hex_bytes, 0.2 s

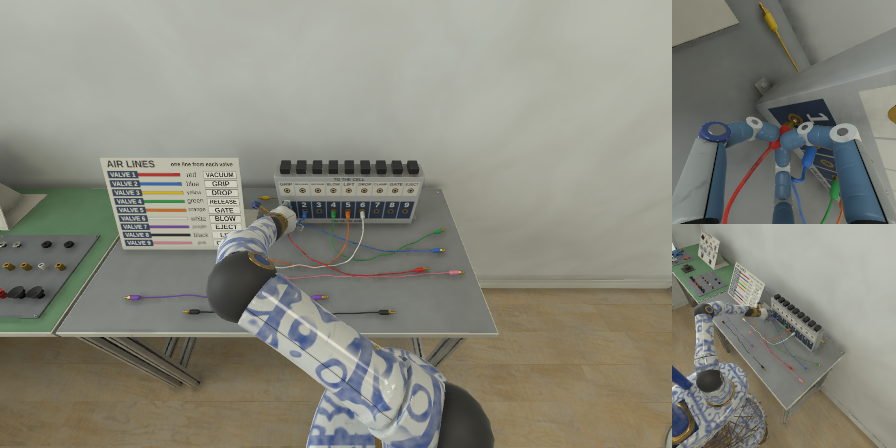R -160 681 649, 5 63 77, 89 -38 25, 6, tips 0 -14 133, 4 2 126, -13 6 132. Base. Head 0 48. Camera 1595, 0 74 67, 100 0 0

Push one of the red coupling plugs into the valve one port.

83281781F7F5811801FFF8008107F47F17F78038117FA7F47FC801802800800
